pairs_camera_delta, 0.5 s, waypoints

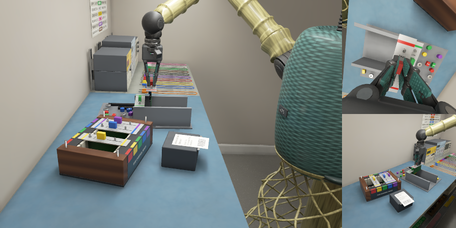R -81 -138 1200, -5 92 38, -100 -2 -8, 11. Base. Camera 511, 4 -92 -38

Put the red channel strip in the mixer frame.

position x=-16 y=-50 z=-82 rotation rx=-0.8 ry=+14.0 rz=+5.5 grip=-11 | base forward=+0 left=+0 turn_left=+0.0
